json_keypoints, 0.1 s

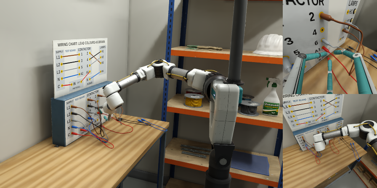R 675 -445 959, 39 -76 -52, -91 -22 -36, 29, tips 0 -18 199, 22 10 200, -17 10 200. Base. Camera 269 1229 1525, 10 -97 -24, -99 -11 5
{"arm": {"points": [627.9, -353.9, 1021.4, 697.1, -439.3, 967.4, 653.1, -450.0, 949.7], "thumb": [0.0, -18.0, 199.0], "index": [21.8, 10.1, 199.6], "middle": [-17.5, 10.1, 199.6]}, "base": [0.0, 0.0, 0.000]}

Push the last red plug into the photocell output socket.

{"arm": {"points": [623.4, -347.3, 1039.9, 690.3, -425.8, 974.2, 647.9, -430.1, 953.3], "thumb": [0.0, -20.0, 200.0], "index": [18.1, 9.6, 199.0], "middle": [-17.7, 9.8, 199.5]}, "base": [-0.1, 0.1, 0.000]}
